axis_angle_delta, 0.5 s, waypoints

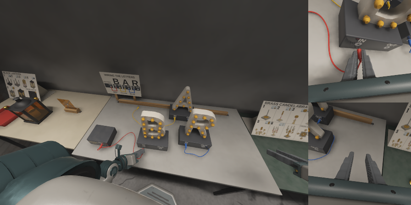R 509 -446 260, 67 22 -70, 33 -95 2, 33. L 340 205 49, 70 -25 -66, 21 -82 54, 11. Base. Camera 127 28 782, 66 26 -70, 37 -93 0

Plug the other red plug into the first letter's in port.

right position: -0.1 0.0 0.0
left position: 2.4 0.7 0.1; rotation: 0.43 0.37 0.82 0.1; gripper: 0.0
base: 0.0 0.0 0.0
